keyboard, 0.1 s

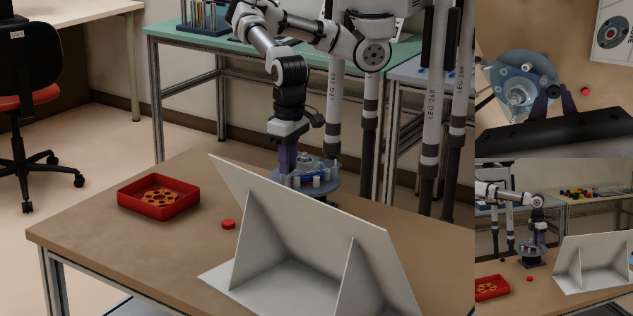R 105 669 1475, 0 100 0, -56 0 -83, 24. Base. Camera 1591, -1 40 92, 100 1 0

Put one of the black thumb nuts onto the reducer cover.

> x24
